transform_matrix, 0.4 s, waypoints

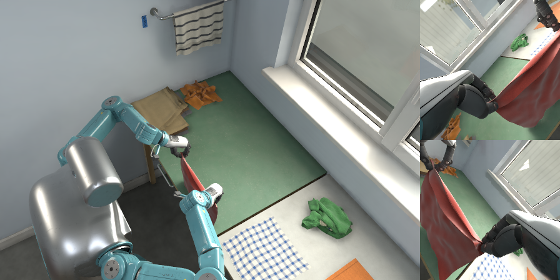R 494 -135 1033, 14 4 -99, 95 29 15, 0, tips 14 35 125, 21 48 125, 4 51 126. L 494 117 1034, 15 -3 -99, -97 20 -15, 0, tips 16 -39 123, 21 -54 125, 4 -55 124. Base. Camera 111 -658 2218, 35 52 -78, 85 -52 3
right matrix: -0.294 0.945 0.141 0.494 0.956 0.291 0.043 -0.135 0.000 0.147 -0.989 1.033; gripper: 0.000; thumb: 0.014 0.035 0.125; index: 0.021 0.048 0.125; middle: 0.004 0.051 0.126
left matrix: -0.203 -0.968 0.146 0.494 -0.979 0.201 -0.031 0.117 0.001 -0.149 -0.989 1.034; gripper: 0.000; thumb: 0.016 -0.039 0.123; index: 0.021 -0.054 0.125; middle: 0.004 -0.055 0.124
base: 0.000 0.000 0.000

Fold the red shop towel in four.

right matrix: -0.294 0.945 0.145 0.529 0.956 0.291 0.043 -0.134 -0.001 0.151 -0.988 1.028; thumb: 0.016 0.049 0.121; index: 0.020 0.041 0.123; middle: 0.005 0.046 0.123
left matrix: -0.203 -0.968 0.149 0.529 -0.979 0.201 -0.033 0.119 0.002 -0.153 -0.988 1.029; thumb: 0.016 -0.044 0.121; index: 0.021 -0.049 0.123; middle: 0.004 -0.054 0.124
